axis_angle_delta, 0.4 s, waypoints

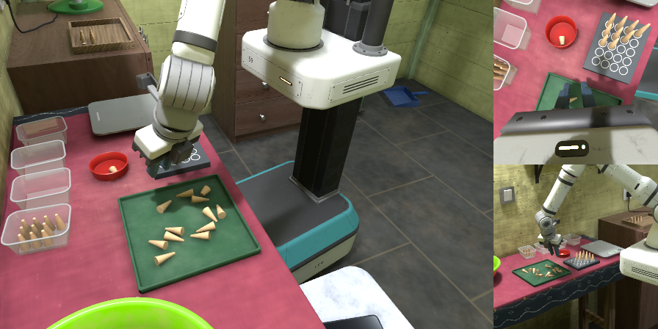R 545 200 76, 12 -40 -91, -97 -26 -2, 21. Base. Camera 715 721 506, -46 -64 -62, -83 56 4

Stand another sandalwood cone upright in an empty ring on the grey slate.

position: -4.5 8.7 -2.5; rotation: -0.02 0.11 -0.99 5.0
base: 0.0 0.0 0.0
